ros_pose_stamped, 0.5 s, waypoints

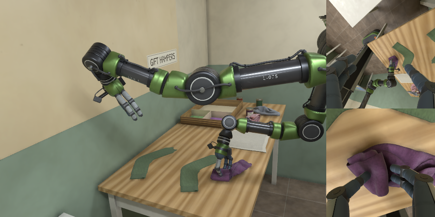R 503 -58 814, -2 -8 -100, -24 -97 8, 39, tips 0 -29 145, 12 28 146, -12 28 146. L 716 330 1217, -42 -21 -88, 76 -62 -21, 100, tips 0 59 145, 12 -58 147, -12 -58 147. Base. Camera 163 1040 1500, 49 -82 -29, -87 -49 -8
right_pose: {position: {x: 0.5029, y: -0.0575, z: 0.8138}, orientation: {x: 0.992, y: -0.119, z: -0.005, w: 0.039}}
right_gripper: {position: 0.0394}
right_thumb: {thumb_x: 0.0000, thumb_y: -0.0288, thumb_z: 0.1451}
right_index: {index_x: 0.0115, index_y: 0.0275, index_z: 0.1464}
right_middle: {middle_x: -0.0115, middle_y: 0.0279, middle_z: 0.1462}
left_pose: {position: {x: 0.7163, y: 0.3303, z: 1.2171}, orientation: {x: -0.866, y: -0.437, z: 0.242, w: 0.001}}
left_gripper: {position: 0.0996}
left_thumb: {thumb_x: 0.0000, thumb_y: 0.0588, thumb_z: 0.1454}
left_index: {index_x: 0.0115, index_y: -0.0578, index_z: 0.1467}
left_middle: {middle_x: -0.0115, middle_y: -0.0581, middle_z: 0.1468}
base: {forward: 0.0000, left: 0.0000, turn_left: 0.000}

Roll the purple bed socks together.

right_pose: {position: {x: 0.5018, y: -0.0631, z: 0.8169}, orientation: {x: 0.988, y: -0.119, z: -0.014, w: 0.102}}
right_gripper: {position: 0.0381}
right_thumb: {thumb_x: 0.0000, thumb_y: -0.0281, thumb_z: 0.1461}
right_index: {index_x: 0.0115, index_y: 0.0277, index_z: 0.1463}
right_middle: {middle_x: -0.0115, middle_y: 0.0277, middle_z: 0.1462}
left_pose: {position: {x: 0.7164, y: 0.3302, z: 1.2170}, orientation: {x: -0.866, y: -0.437, z: 0.242, w: 0.001}}
left_gripper: {position: 0.1002}
left_thumb: {thumb_x: 0.0000, thumb_y: 0.0592, thumb_z: 0.1452}
left_index: {index_x: 0.0115, index_y: -0.0576, index_z: 0.1466}
left_middle: {middle_x: -0.0115, middle_y: -0.0585, middle_z: 0.1468}
base: {forward: 0.0000, left: 0.0001, turn_left: 0.000}
